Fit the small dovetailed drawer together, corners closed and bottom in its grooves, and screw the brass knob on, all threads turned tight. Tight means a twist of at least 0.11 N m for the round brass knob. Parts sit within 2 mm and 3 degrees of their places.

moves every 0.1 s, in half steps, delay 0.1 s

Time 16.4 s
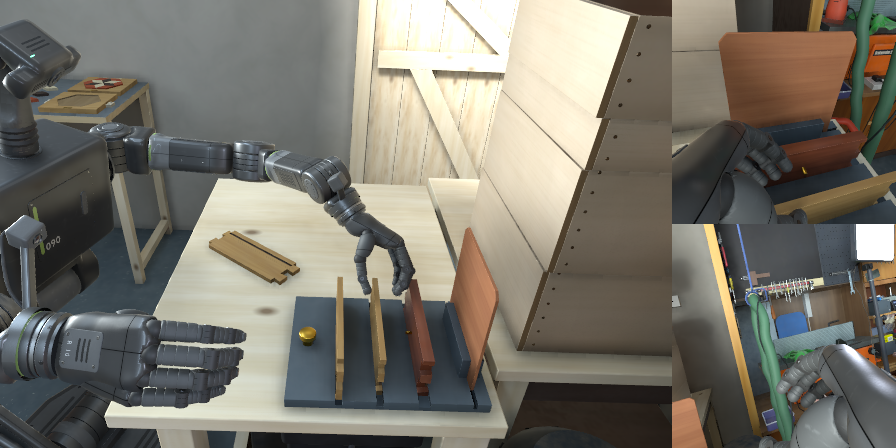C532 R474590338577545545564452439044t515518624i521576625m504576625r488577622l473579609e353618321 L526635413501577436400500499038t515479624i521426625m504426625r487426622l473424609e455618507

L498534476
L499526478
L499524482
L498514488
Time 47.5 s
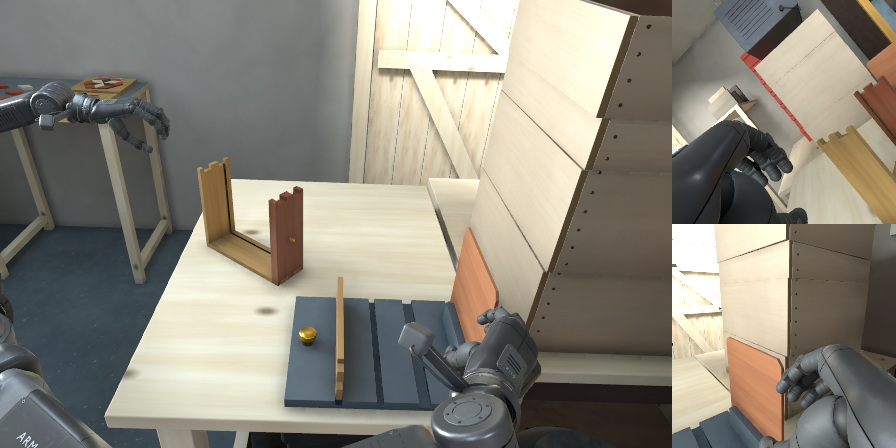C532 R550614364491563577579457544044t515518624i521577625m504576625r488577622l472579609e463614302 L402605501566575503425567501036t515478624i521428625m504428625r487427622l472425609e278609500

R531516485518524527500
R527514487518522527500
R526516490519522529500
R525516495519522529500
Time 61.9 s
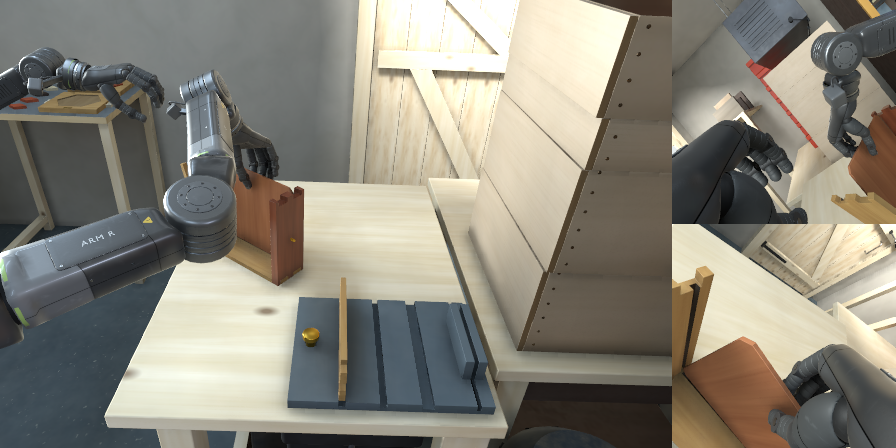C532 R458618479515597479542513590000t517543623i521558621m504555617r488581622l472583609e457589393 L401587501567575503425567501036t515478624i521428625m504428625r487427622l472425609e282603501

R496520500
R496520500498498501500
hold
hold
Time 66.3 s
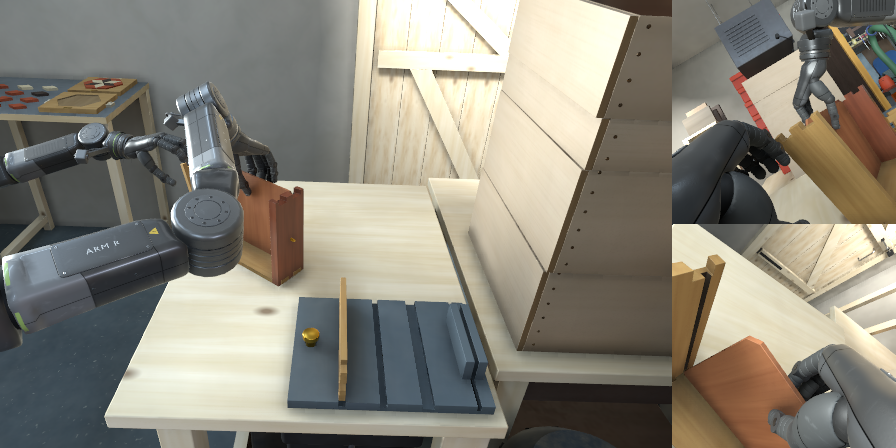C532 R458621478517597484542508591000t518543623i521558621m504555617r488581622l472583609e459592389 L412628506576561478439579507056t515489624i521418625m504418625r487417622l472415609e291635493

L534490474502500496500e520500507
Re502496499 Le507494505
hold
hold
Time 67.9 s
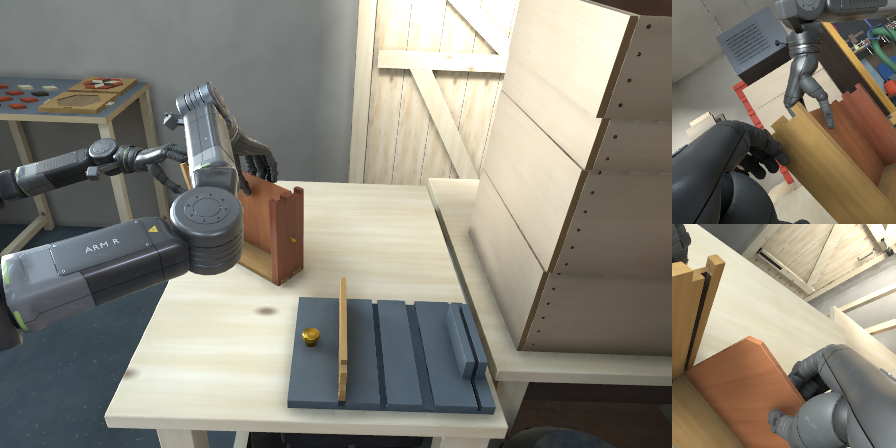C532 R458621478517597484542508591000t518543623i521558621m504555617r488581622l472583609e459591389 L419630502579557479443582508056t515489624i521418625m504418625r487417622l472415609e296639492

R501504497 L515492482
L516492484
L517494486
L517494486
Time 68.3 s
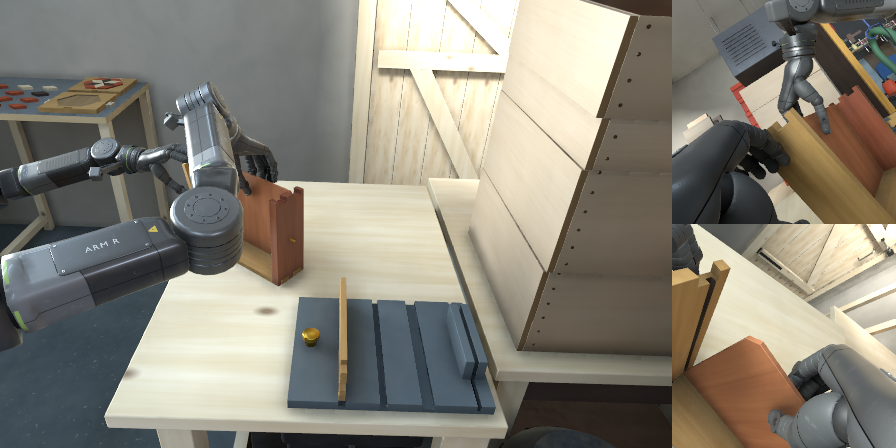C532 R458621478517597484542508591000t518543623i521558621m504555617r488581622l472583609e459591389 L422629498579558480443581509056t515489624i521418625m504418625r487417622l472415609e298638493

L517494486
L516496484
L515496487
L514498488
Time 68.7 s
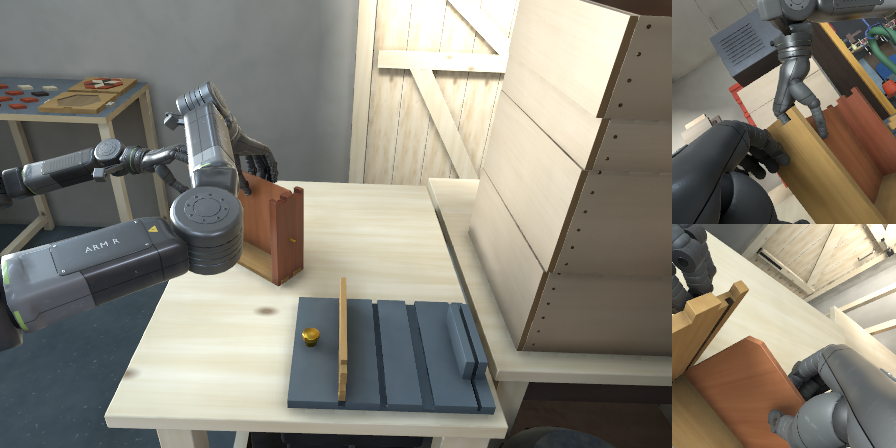C532 R458621478517597484542508591000t518543623i521558621m504555617r488581622l472583609e459591389 L425628496579558480443582509056t515489624i521418625m504418625r487417622l472415609e301638494

L512496489
L512496489
L510498490
L508498491
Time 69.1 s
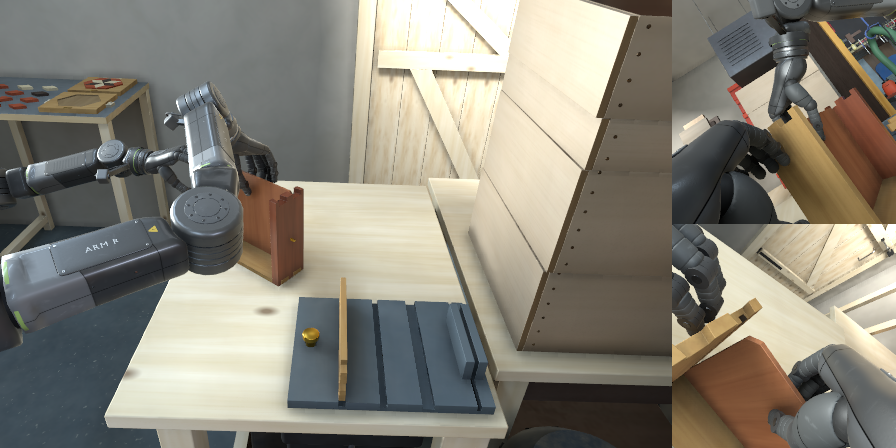C532 R458621478517597484542508591000t518543623i521558621m504555617r488581622l472583609e459591389 L428628494579558480443582509056t515489624i521418625m504418625r487417622l472415609e303638495

L507498492
L507498492
L506498494
L504498495
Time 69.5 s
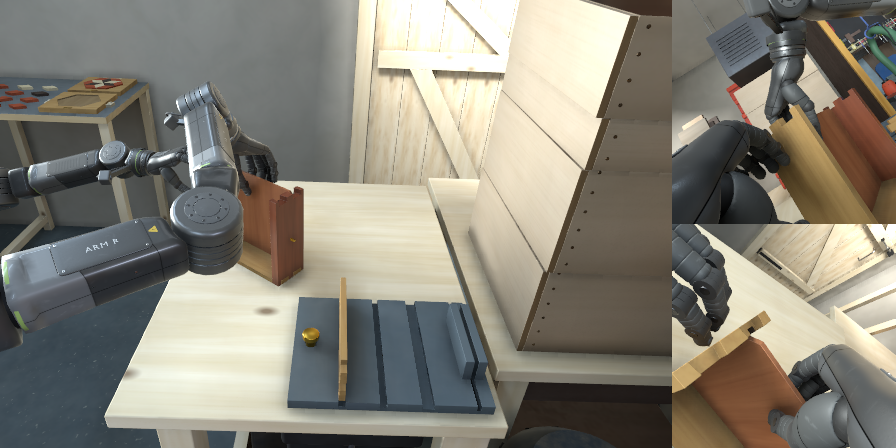C532 R458621478517597484542508591000t518543623i521558621m504555617r488581622l472583609e459591389 L429628493579558480443582509056t515489624i521418625m504418625r487417622l472415609e304637495

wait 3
Rt502515494i500493498m501495498
R500502496t500501500i500499500m500499500
Rt500499500i500501500m500501500r500501500l500501500
R501500497t500499500i500502500m499502500r500502500l500502500
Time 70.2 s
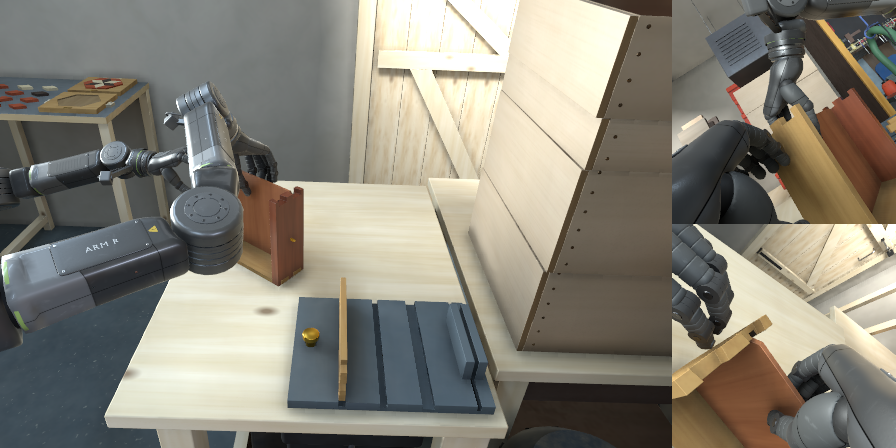C532 R458621478517597484542508591000t518542624i521559622m504555617r488581622l472583609e459591389 L430628493579558480443582509056t515489624i521418625m504418625r487417622l472415609e304637495

R501498497t500499499i500502500m500503500r500503500l500503500
R498490497t500498499i500502500m500503500r500504500l501501500 L500496496
R498470497t499484500i500512502m500512504r500508500l501505500 L501496495
R500446496503500501500t498481501i500516503m500516506r500508500l500505499 L497496499
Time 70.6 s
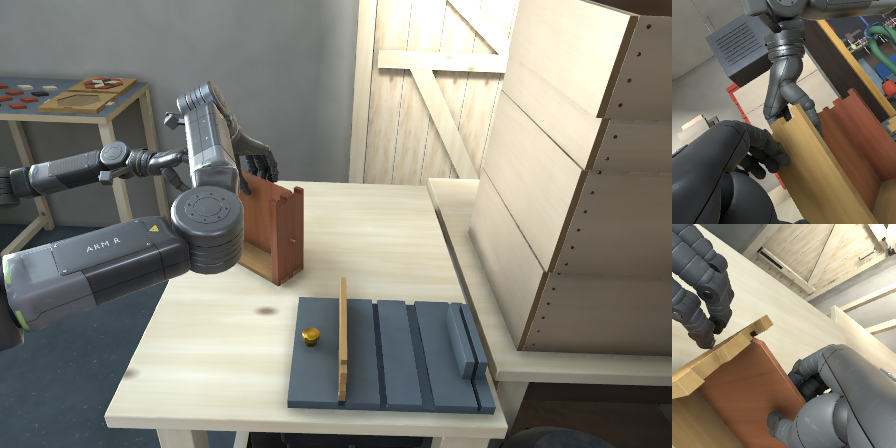C532 R458621478516597483542509591006t518539623i521562622m504559617r487584622l473586609e459591389 L430628493579558480443582509056t515489624i521418625m504418625r487417622l472415609e304637495

R504426491505506501500t498483501m500514506r500504500l500503500 L476496514499500503500
R509418479510512501500r500499500l500501500 L452488532499500505500e461480504
R520426454515520503500i500500501m500501502r500497500 L439458535499500514500
R533440428522528506500i500498500m500500501r500496500l500498500 L440424525501500522500
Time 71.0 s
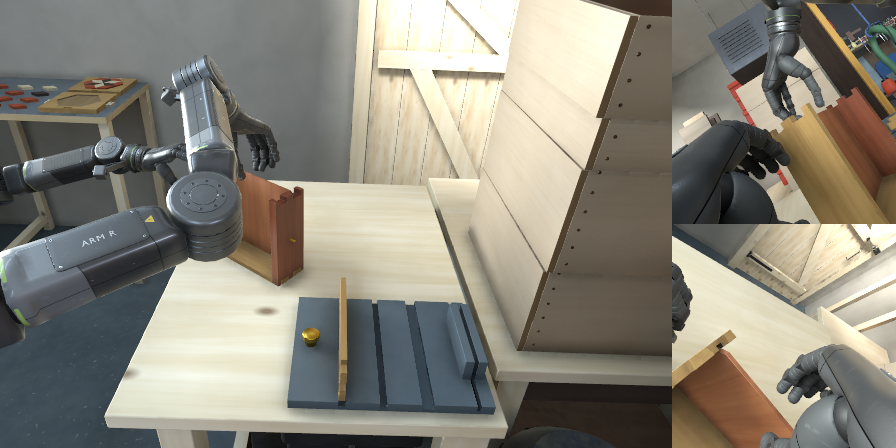C532 R459607476515598487546505589040t516521624i521577625m503574624r487589622l473590609e459585389 L424627497578560479441580508056t515489624i521418625m504418625r487417622l472415609e300636495

R548458406523532508500r500496500l499499500 L446400510504496523500
R555474398521534509500i500498500r500495500l499499500e543508402 L452392500506490519500
R557484394521534509500r500495500l500496500 L452392497511482515500
R556492392519532510500r500495500l500495500 L449392499513476511500
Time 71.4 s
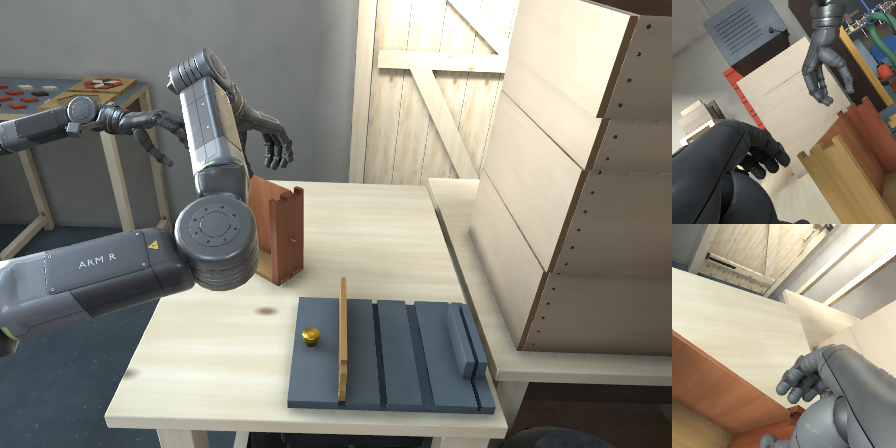C532 R468600458508600500565495576039t515520624i521574625m503574625r488584622l472589609e467585373 L413608500569571485429570507056t515489624i521418625m504418625r487417622l472415609e291616501

R554500393519530510500r500496500l500497500 L446398498513474506500
R555504395518530511500r500496500l500495500 L447404500512474505500
R557510394516530512500r500496500l500495500 L465438499508482502500
R560516395515532510500r500496500l500494500e501524389 L486472499
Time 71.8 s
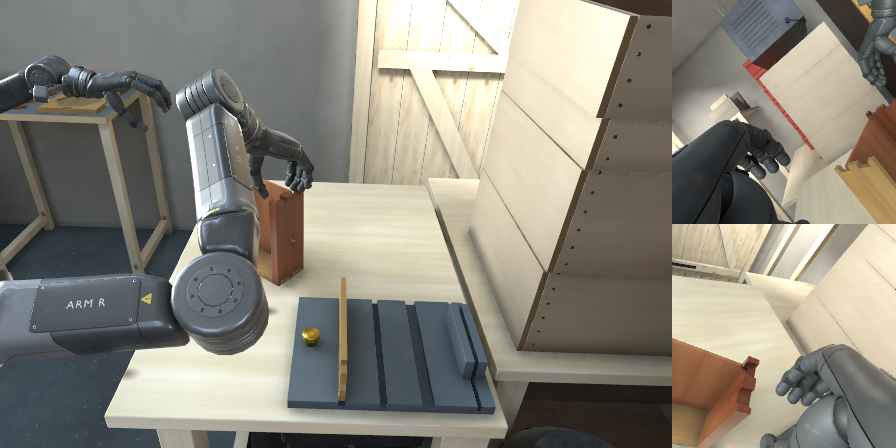C532 R479600438503599512580490559039t515520624i521574625m503574625r488579622l472582609e473591351 L402589501567574503426567501056t515489624i521418625m504418625r487417622l472415609e282602501

R561522396515532510500l500496500e493520387
R557524398515530510500
R557528398513530511500
R556534401513530511500 L499498498
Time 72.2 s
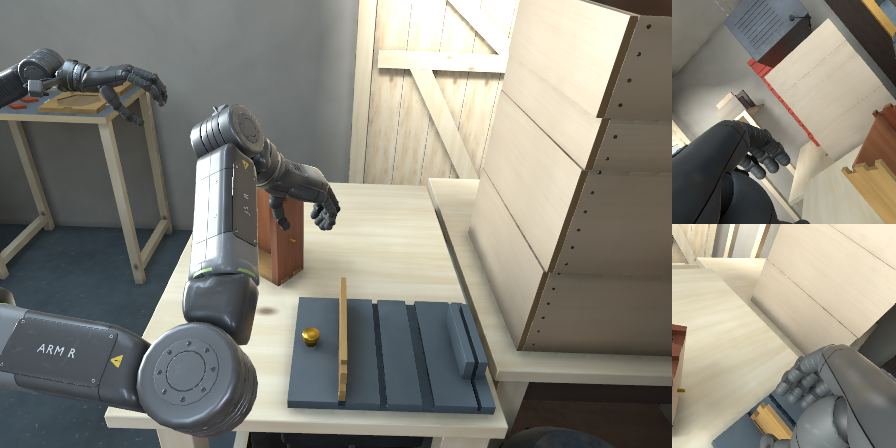C532 R491604418500597523591491540039t515520624i521574625m503574625r488575622l472577609e471595329 L402588501567574505425567500056t515489624i521418625m504418625r487417622l472415609e281601500

R557540406513532511500
R558548407513534511500
R555560418513534511500
R548572436512534509500
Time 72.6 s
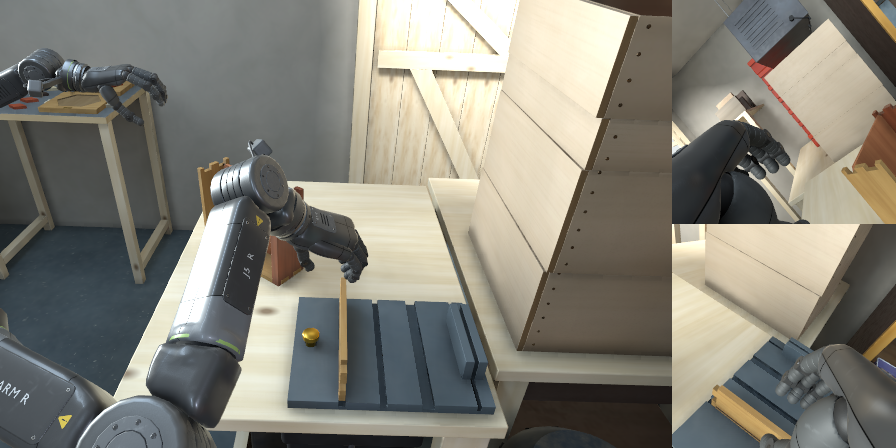C532 R502613399498595532598496518039t515520624i521574625m503574625r488575622l472577609e465598309 L402587501567574505425567500056t515489624i521418625m504418625r487417622l472415609e281601500

R533584470508528507500
R517586502506518506500
R505558513502510503500
R500524509
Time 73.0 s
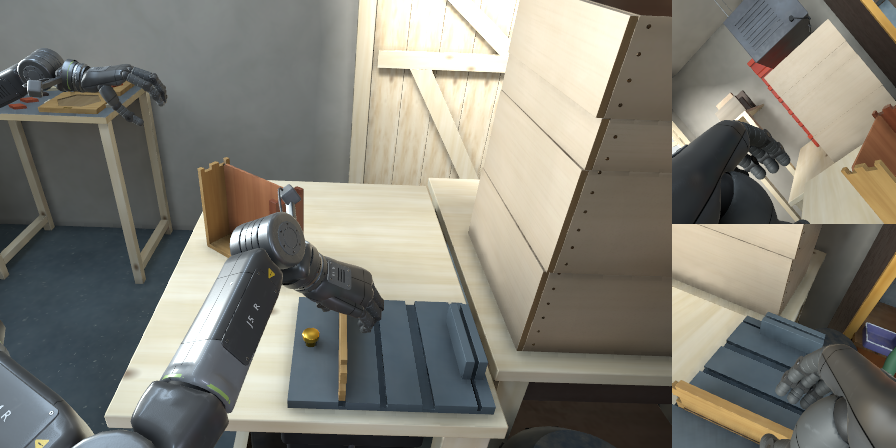C532 R508630395499593538600501501039t515520624i521574625m503574625r488575622l472577609e461601301 L402587500567574505425567500056t515489624i521418625m504418625r487417622l472415609e281601500

hold
R497498499
hold
hold
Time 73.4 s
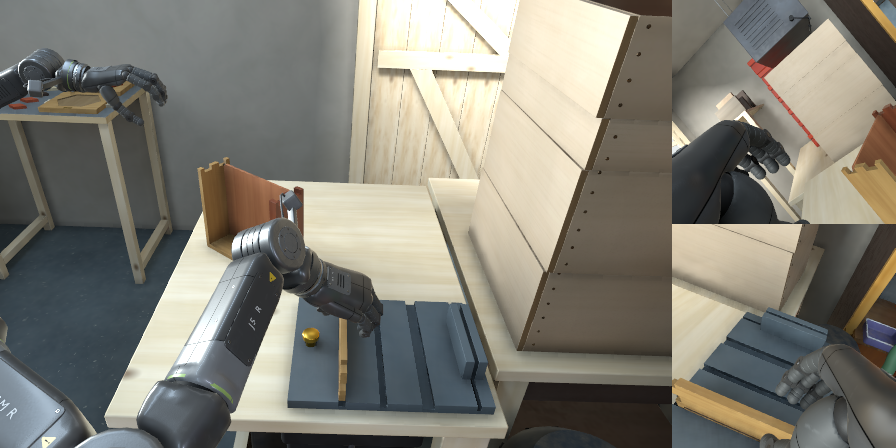C532 R508631395500593538600500500039t515520624i521574625m503574625r488575622l472577609e461602302 L402587501567574505425567500056t515489624i521418625m504418625r487417622l472415609e281601500

hold
R499498503 L498500501
hold
hold
L498498501
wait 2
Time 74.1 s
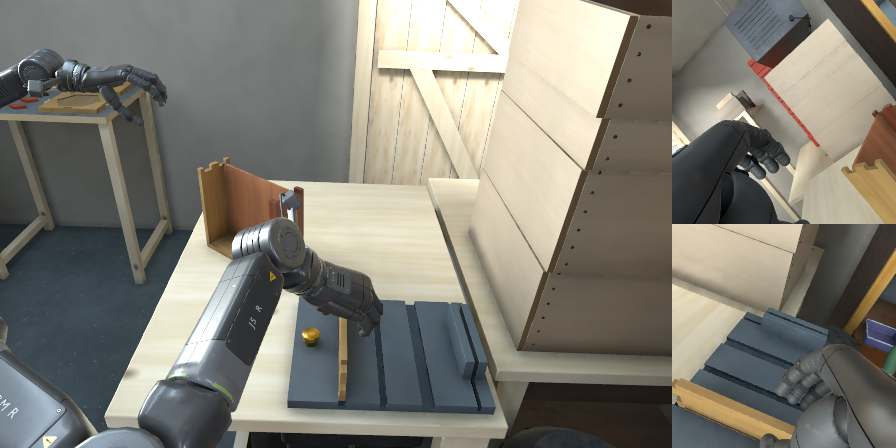C532 R509631395500593538600500500039t515520624i521574625m503574625r488575622l472577609e461602303 L402588501567574505425567500056t515489624i521418625m504418625r487417622l472415609e281601500

R506520506
R511540512e504504507
R509548516
R506538515
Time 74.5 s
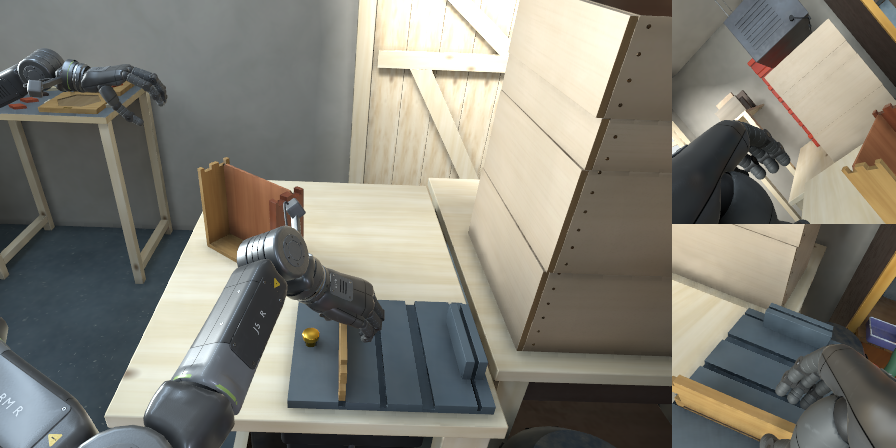C532 R510636397500593538600501500039t515520624i521574625m503574625r488575622l472577609e462602303 L401588501567574505425567500056t515489624i521418625m504418625r487417622l472415609e281601500

R502536515
R500530512
R498518508
hold
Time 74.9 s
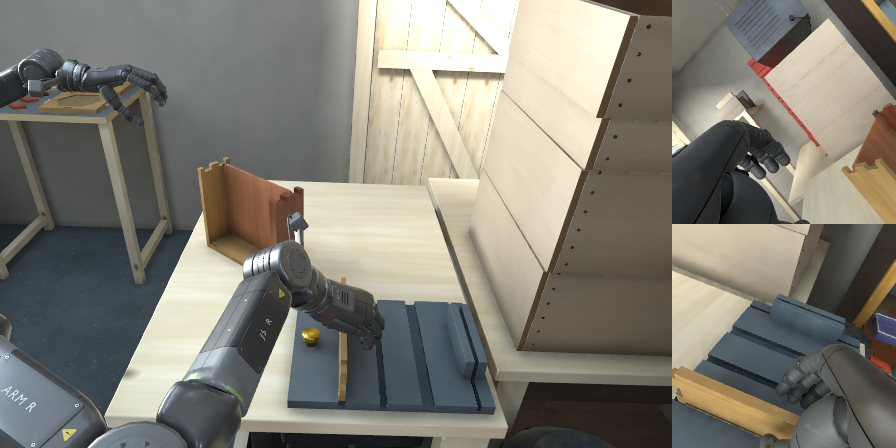C532 R510643400500593538600500500039t515520624i521574625m503574625r488575622l472577609e463604305 L402588501567574505425567500056t515489624i521418625m504418625r487417622l472415609e281601500

hold
hold
Rt500514501i501493501m500493502r500506500l500505500
Rt500522498i501485497m501486495
Rt501525495i501485496m501486495l500505500
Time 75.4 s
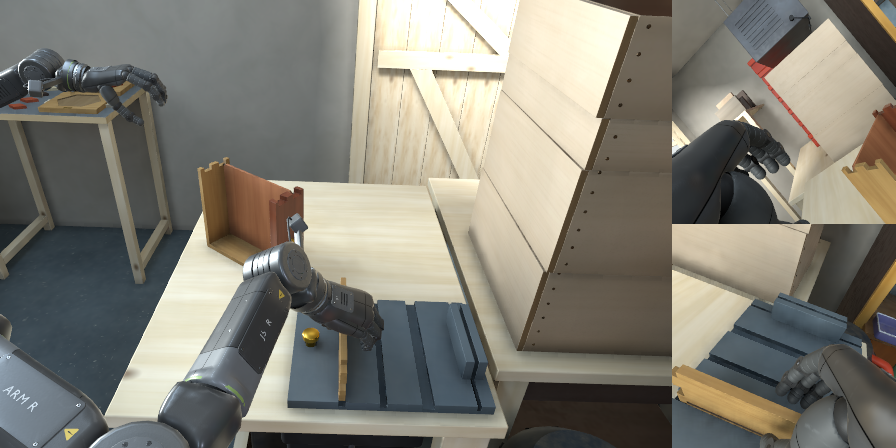C532 R510643400500593538600500500036t515522624i521573626m503573626r488576622l472578609e463605306 L402588501567574505425567500056t515489624i521418625m504418625r487417622l472415609e281601500

Rt504528491i500486496m501486494
Rt505527489i499486494m500487493
R502498499t505529486m500487492
Rt504529486m500488493
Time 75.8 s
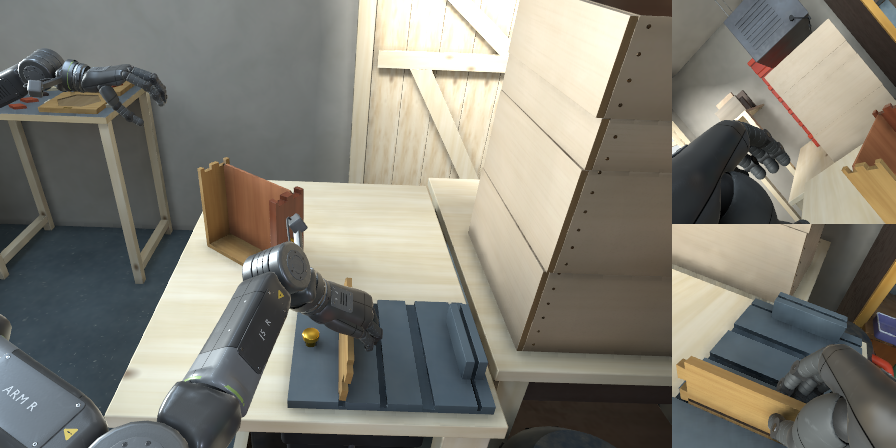C532 R510643400500593538600500500005t516540623i522560623m504559621r488581622l472583609e463605306 L401588501567574505425567500056t515489624i521418625m504418625r487417622l472415609e281601500

Rt504530485
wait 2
R502468499501502497500
R500436500503502494500
R496404509510500485500
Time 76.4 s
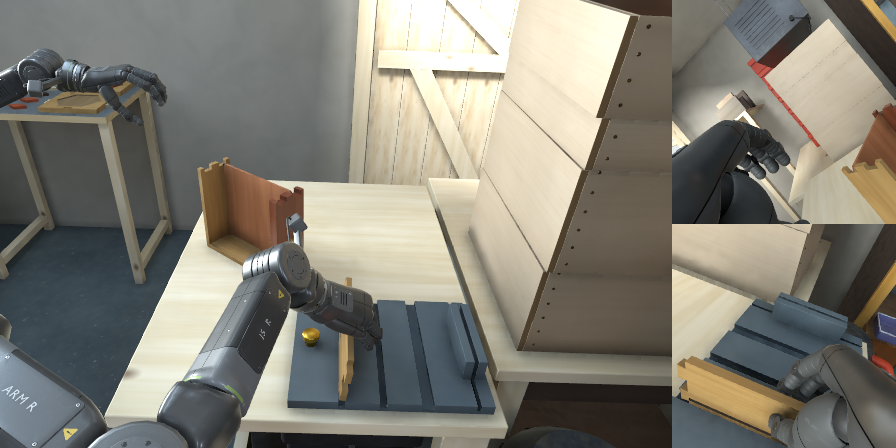C532 R510642400500593538600500500004t515540623i522560623m503559621r488581622l472583609e463605306 L401588501567574505425567500056t515489624i521418625m504418625r487417622l472415609e281601500

R489394520516498475500
R479392535519498469500
R471400546520496466500
R464412555520494466500
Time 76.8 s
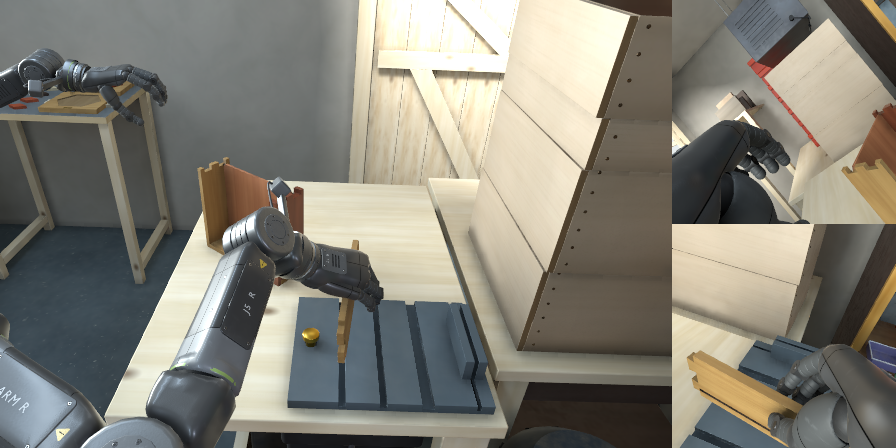C532 R509622404513588546599485500004t516541623i522560623m503558620r488581622l472583609e463602306 L402588501567574505425567500056t515489624i521418625m504418625r487417622l472415609e281601500

R459422558517494465500
R454434561514492464500e517504538
R450444561513490463500e517506541
R445454561513488463500e515510547
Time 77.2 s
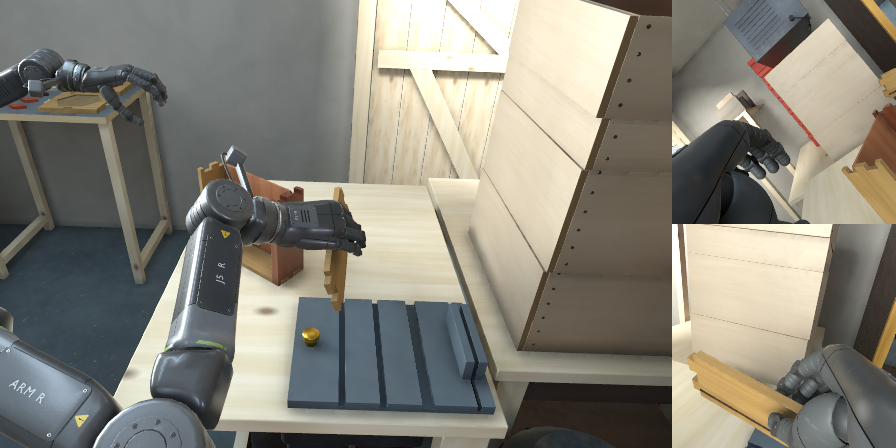C532 R502606416531577557593462501004t516541623i522560623m503558620r488581622l472583609e466603312 L402588501567574505425567500056t515489624i521418625m504418625r487417622l472415609e281600500

R443466562511486464500e514518549
R443472562510484465500e512520546
R442480560508484466500e511522547
R440484560508482466500e509524543
